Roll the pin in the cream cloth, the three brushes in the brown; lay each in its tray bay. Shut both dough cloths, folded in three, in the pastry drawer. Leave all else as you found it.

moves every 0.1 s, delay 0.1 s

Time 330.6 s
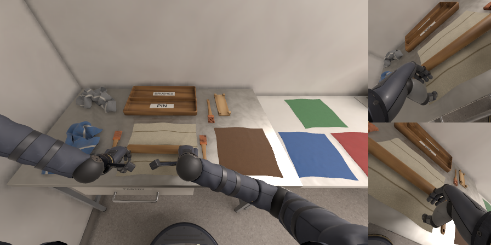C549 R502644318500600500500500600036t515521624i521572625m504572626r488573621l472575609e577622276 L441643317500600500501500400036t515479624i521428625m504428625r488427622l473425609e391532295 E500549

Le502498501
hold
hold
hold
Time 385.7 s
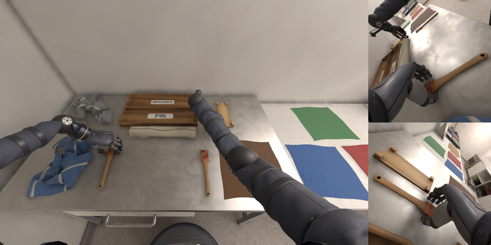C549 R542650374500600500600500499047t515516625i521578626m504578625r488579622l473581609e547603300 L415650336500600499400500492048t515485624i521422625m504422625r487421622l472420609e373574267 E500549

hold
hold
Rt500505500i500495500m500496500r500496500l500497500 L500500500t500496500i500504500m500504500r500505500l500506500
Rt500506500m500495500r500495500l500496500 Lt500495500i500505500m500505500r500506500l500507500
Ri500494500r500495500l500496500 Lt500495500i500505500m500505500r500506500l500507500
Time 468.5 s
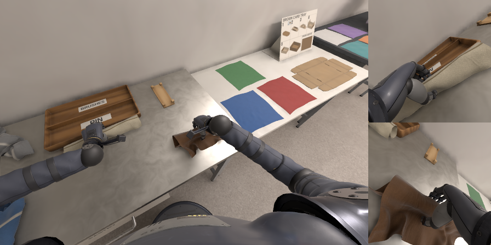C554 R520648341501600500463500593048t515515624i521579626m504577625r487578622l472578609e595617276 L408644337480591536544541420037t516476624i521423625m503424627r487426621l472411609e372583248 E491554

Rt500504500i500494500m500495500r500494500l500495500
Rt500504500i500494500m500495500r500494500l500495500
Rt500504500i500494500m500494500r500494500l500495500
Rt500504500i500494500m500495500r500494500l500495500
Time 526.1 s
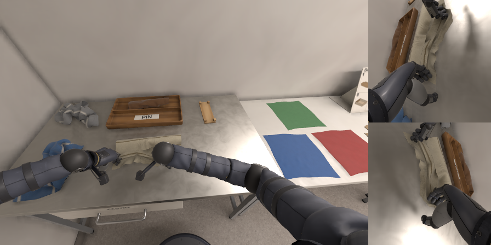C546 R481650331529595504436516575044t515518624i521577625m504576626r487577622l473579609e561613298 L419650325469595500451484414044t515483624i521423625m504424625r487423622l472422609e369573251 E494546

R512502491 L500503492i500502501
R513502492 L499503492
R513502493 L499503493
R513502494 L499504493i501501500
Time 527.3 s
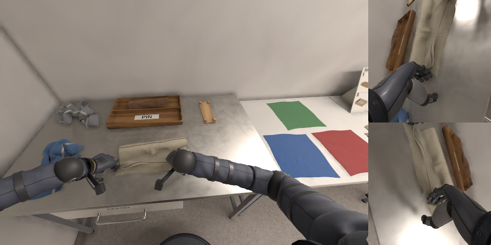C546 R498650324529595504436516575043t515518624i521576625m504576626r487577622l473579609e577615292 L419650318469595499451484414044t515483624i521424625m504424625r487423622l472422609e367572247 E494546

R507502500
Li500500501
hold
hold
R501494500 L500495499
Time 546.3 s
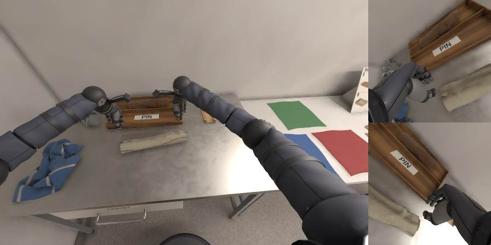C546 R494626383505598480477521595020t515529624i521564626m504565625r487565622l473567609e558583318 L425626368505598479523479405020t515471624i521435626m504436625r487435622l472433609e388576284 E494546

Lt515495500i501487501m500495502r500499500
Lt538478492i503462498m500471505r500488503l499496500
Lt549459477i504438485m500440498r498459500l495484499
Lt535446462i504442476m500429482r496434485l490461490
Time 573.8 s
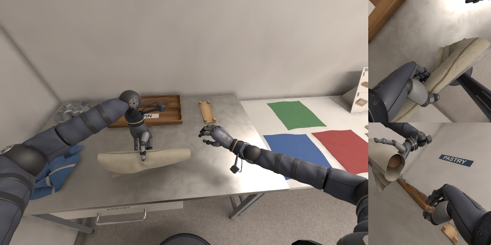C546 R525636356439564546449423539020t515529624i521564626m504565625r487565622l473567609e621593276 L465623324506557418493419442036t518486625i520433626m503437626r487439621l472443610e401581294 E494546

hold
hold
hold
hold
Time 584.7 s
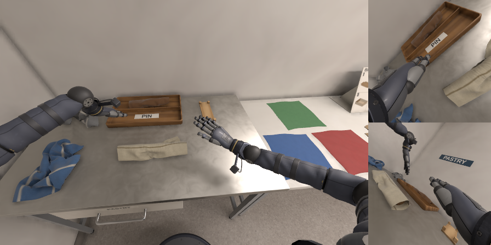C546 R525636356439564546449423538030t555604575i527644597m504653602r482645597l460623585e620594275 L421623360500597475500475403031t556397575i527356597m505346602r482355598l460378586e381572278 E494546

Re496513490 Lm500500499
Re496512490 Lm500501501
Re495512491
Re495511491
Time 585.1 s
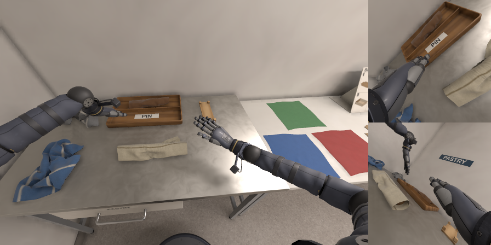C546 R525636356439564546449423539030t555604575i527644597m504653602r482645597l460623585e619600271 L421623360500597475500475403030t555396575i527356597m505346601r482355598l460378586e381572278 E494546

Re495511492
Re495511492
Re494511492
Re493511492
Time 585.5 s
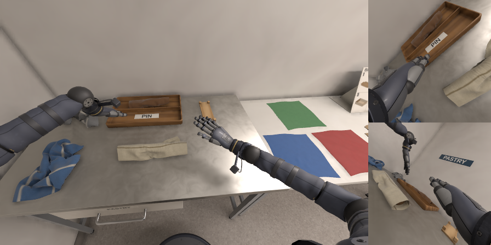C546 R525636356439564546449423539030t555604575i527644597m504653602r482645597l460623585e617605267 L421623360500597475500475403029t555396575i527356597m505347602r482355598l460378586e381572278 E494546

Re493511492
Re492512492
R497500498500501500500 L502500497501499500500
R492500495499505499500 L505501491504499501500
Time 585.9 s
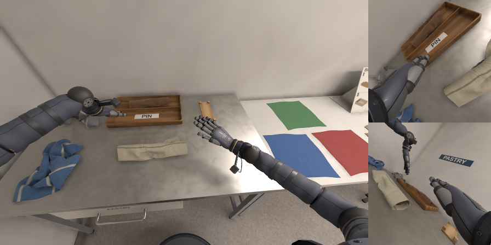C546 R525636356439564546449423538030t555604575i527644597m504653602r482645597l460623585e614610264 L421623360500597475500475403029t555396575i527356597m505347602r482355598l460378586e381572278 E494546

R486500490497509498500 L509504484509499501500
R480500486496513497500 L513507476514498501500
R476500484495516496500e496503501 L514510472516498501500
R475501485495516496500e491506505 L514513473516498500500
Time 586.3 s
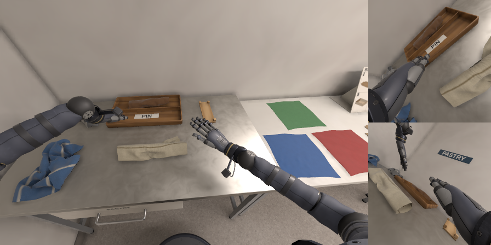C546 R519636352447568551452426548030t555604575i527644597m504653602r482645597l460623585e613611261 L425625353499599488503488401029t555396574i527356596m505347602r482355598l460378586e377573270 E494546

R477502487495516496500e484512505 L514516476516498500500
R477505488495517496500e476518503 L513519479517498501500
R477506489495517496500e469523501 L511520481517497501500
R477506490495516496500 L509521482516497500500
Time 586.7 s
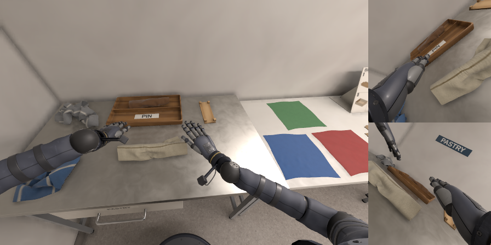C546 R510638346464575556462434565030t555604575i527644597m504653602r482645597l460623585e606616263 L431632344498599513506513401029t555396574i527356596m505347602r482355598l460378586e373578259 E494546

R478508490494516496500 L507522485516498500500
R479510492494515497500 L506523488515499501500
R479517494494515498500 L506526490513499501500
R480527494495514498500 L504531492511500501500
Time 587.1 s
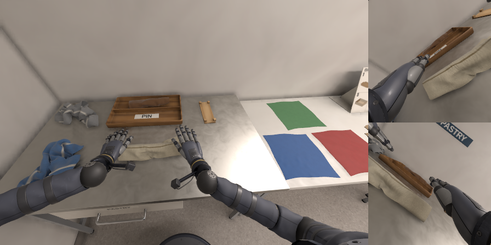C546 R500641342482581556476441577030t555604575i527644597m504653602r482645597l460623585e588627262 L435641338497593536509536407029t555396574i527356596m505347602r482355598l460378586e374587252 E494546

R482530495495512498500e462512491 L503531493510500501500
R486526496496509499500e473506498 L502525495507500501500
R491518498498506500500e485502503 L502516497504500501500
L501507499
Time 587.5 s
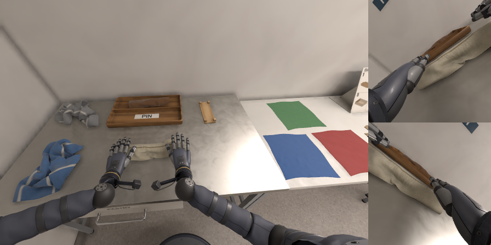C546 R493653340494585552490448585030t555604575i527644597m504653602r482645597l460623585e572633258 L436654335496587549509549413029t555396574i527356596m505347602r482355598l460378586e377596247 E494546

L500501500501500500500
R500500500
R500500500
R500502500 L500502500
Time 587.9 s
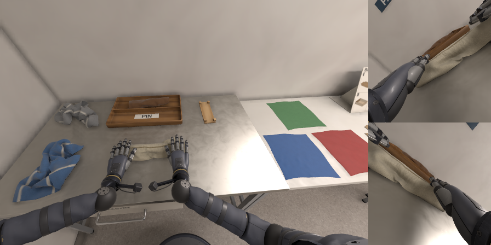C546 R492656340495586552492448585030t555604575i527644597m504653602r482645597l460623585e570633259 L436656335495586551508551414029t555396574i527356596m505347602r482355598l460378586e378597247 E494546

R500506500 L500506501
R500507500 L500507501e502501503
R500504500 L500504500
hold
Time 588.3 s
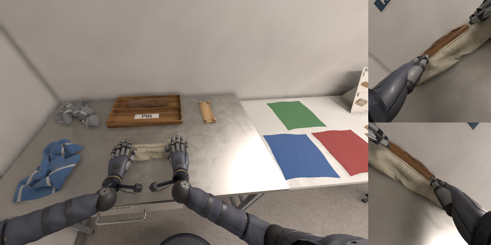C546 R492658340495585552492448585030t555604575i527644597m504653602r482645597l460623585e570633258 L436658335495586551508551414029t555396574i527356596m505347602r482355598l460378586e378598247 E494546

hold
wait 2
R501501500 L500501500
R501502500 L500502500
R500503500 L500502500
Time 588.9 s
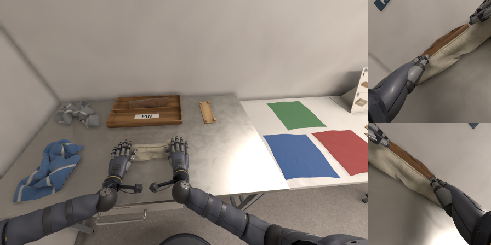C546 R492658340495586552492448585030t555604575i527644597m504653602r482645597l460623585e570633258 L436658335495586551508551414029t555396574i527356596m505347602r482355598l460378586e378598247 E494546

L500502500
R500502500 L500503500
R500503500
R500503500 L500502500
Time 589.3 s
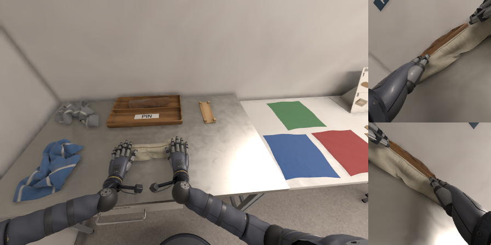C546 R492659340495586552492448585030t555604575i527644597m504653602r482645597l460623585e570633258 L436659335495586551508551414029t555396574i527356596m505347602r482355598l460378586e379598247 E494546

R500502500 L500502500
R500502500 L500502500
R500502500 L501502500
hold
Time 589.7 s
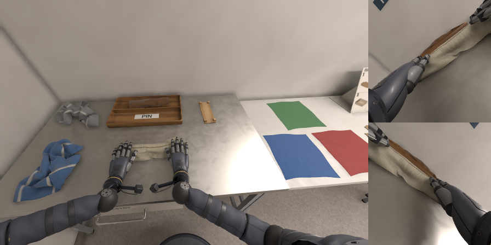C546 R492660340495585552492448585030t555604575i527644597m504653602r482645597l460623585e570633258 L436660335495586551508551414029t555396574i527356596m505347602r482355598l460378586e379599247 E494546

L500500500
Ri499500500
Ri499500499 Lr501500500
Ri500500499
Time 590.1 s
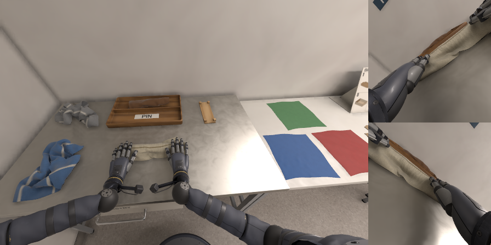C546 R492661340495585552492448585030t555604575i527644597m504653602r482645597l460623585e570633258 L436661335495586551508551415029t555396574i527356596m505347602r482355597l460378586e379599247 E494546

Ri500499499 L500500501
R500502502i500500498 L500501503
R500502505i500499498 L500502505
R500502509i501500497 L499503508
R499501511i501501496 L499503510i500501501
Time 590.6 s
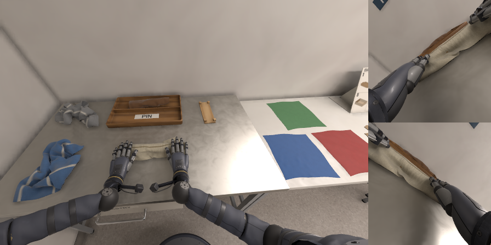C546 R492661341495585552492448585030t555604575i526644597m504653602r482645597l460623585e570633259 L436661336495586551508551415029t555396574i527356596m505347602r483355597l460378586e380599248 E494546

R499500511i501500500 L499503511
R499501511i500499503 L499502511r499501501
R499502511 L499501510
R499503511 L499501510i500502502
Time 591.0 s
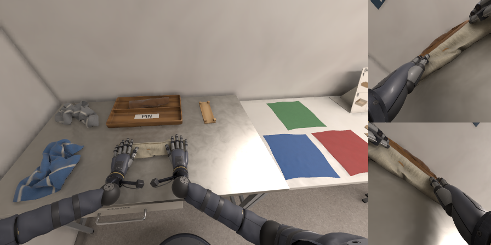C546 R491661346494585552492448585029t555604574i527643596m504653602r482645597l460623585e568633261 L436662341495586551508552415029t555396574i527356596m505347602r483355597l460378586e381600250 E494546

R499502511i500501500 L499502512
R499502511 L499502512
R499501511 L499503511
R500502512 L499503511t501501502
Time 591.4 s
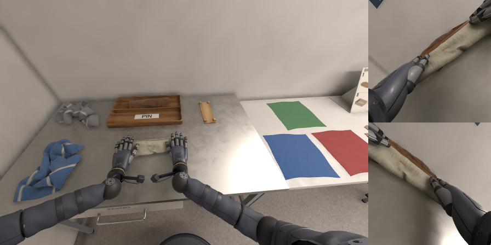C546 R491661350494585552492448585030t555604573i527645596m504653602r482645597l460623585e567632264 L435661346496586552508552415028t555395573i527357597m505347602r482355598l460378586e382601252 E494546

R500503512 L499503511
R499503512t501499502 L498503511t501502503i500499500
R499503511i499498501 L498503512
R499503511i499498500 L498503512t500502503
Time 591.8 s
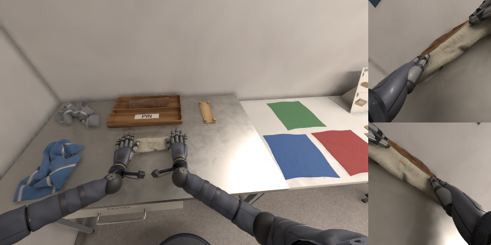C546 R491661355494585552492447585029t555605573i527645596m504653602r482645597l460623585e565631267 L435662350496585552509552415029t556396573i527357597m505347602r482355598l460378586e383602255 E494546

R499503512i500500499 L499504511t501502503i500502502
R499503512t502498503i500501499 L499504511t500502503
R499504512i500500501 L498504512
R500503512i500500501 L498504512t500502503
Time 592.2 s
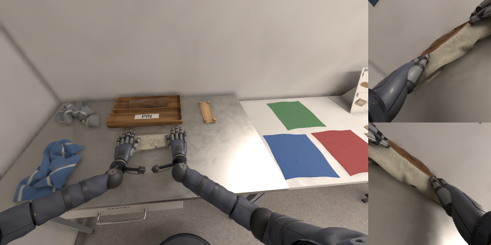C546 R490661360494585552492447585029t555605573i527643596m504653602r482645597l460623585e563630270 L435661355496585552509552415029t556396573i527357597m505347602r482355598l460378586e385602257 E494546

R500503512t502497503 L499504511i500500499
R499503512t501498503 L499504511t500502503
R499503511 L498504512
R499502511t500498503 L498503512t500502503i500499500r501500500
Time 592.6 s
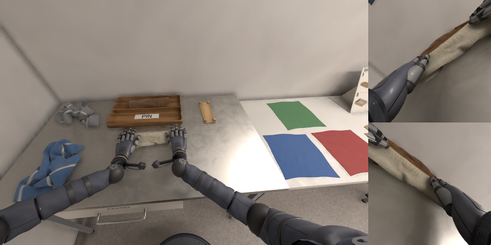C546 R490661365494585552492447585030t556604574i527644597m504653602r482645597l460623585e562629273 L434661360496585552509552415029t555396574i527357597m505347602r482355598l460378586e386603260 E494546

R499501512 L499503511t499501503
R499501512t500499501 L499503511t499501502
R499502511t500500501 L499503511i500502502
R499502511 L498504511i500502502
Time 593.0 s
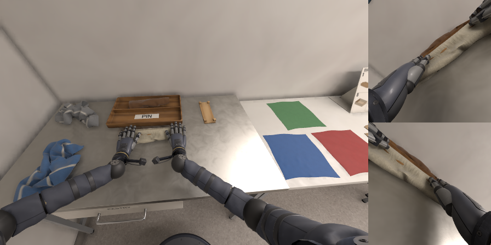C546 R489661369494585552492448585031t556603576i527644597m504653602r482645597l460623585e560628276 L434661364496585552509552415031t555397576i527354595m505347602r483355597l460378586e388603262 E494546

R499502512t500500501 L498504512t499500501i500503503
R499502512t499500500 L499503512t501500501
R499502511t501500500 L499503511t499500500
R499502511t498501501 L498503511i500502502r499500500
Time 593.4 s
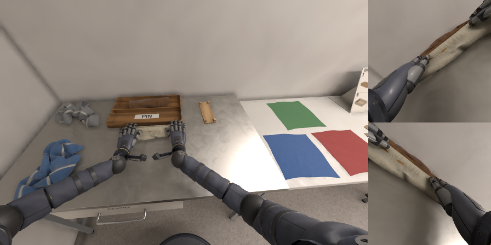C546 R489661374494585552492448585030t556603575i527644597m504653602r482645597l460623585e558627279 L433662369496585552508552415030t555397575i527356596m505347602r483355597l460378586e390603265 E494546

R499502512t498500501 L498503511t497499501
R499502511t499500501 L499503511t494498501
R500502509t497500501 L499503509t499500501
R500502507t498500501i500499500 L499503506
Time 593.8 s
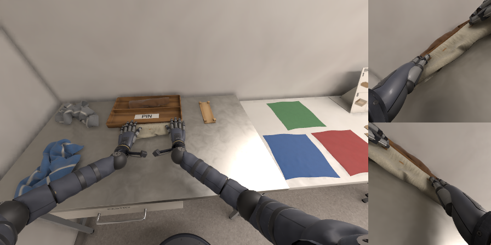C546 R488661379494585552492448585029t555604574i527644597m504653602r482645597l460623585e556625281 L433661374496585552508552415029t555396575i527357597m505347602r482355597l460378586e392604267 E494546

Rt501499501 L499503503r501500500
Lt501501501i500500501
Ri500501500
Lt501501502
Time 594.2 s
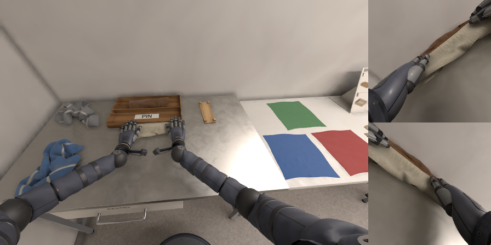C546 R488661380494585552492447585029t555605574i526643597m504653602r482645597l460623585e555625282 L433661375496585552508552415029t555396574i527357597m505347602r483355597l460378586e393604268 E494546

Rt500498502 L500504501
Ri500500499 Li500502502
Ri500501499 Lt502502501
Rt500499502i500500499
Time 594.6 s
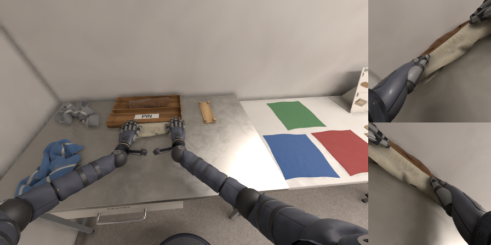C546 R488661380494585552492447585030t556604574i526644597m504653602r482645597l460623585e555625282 L433661375496585552509552415029t555396574i527356596m505347602r483355597l460378586e393604269 E494546

Rt500499503i500499501 Lt501502502
R500503500 L500504499t500501502
R501503497 L500503496t500501502
R501503493 L500503492t500501502
